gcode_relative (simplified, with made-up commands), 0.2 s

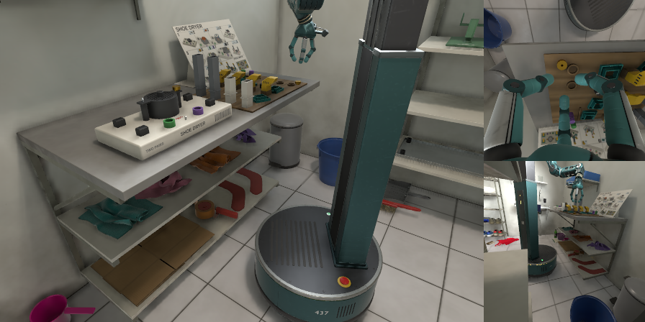R 90 -461 923, 11 6 -99, 86 49 12, 41, tips 0 -29 152, 25 14 152, -25 14 153. Base. Camera 204 947 1199, 10 -86 -50, -99 -10 -2

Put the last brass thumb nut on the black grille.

G91 G1 X0.0 Y0.4 Z-15.4 A0.0 B0.0 C0.0 S41.0
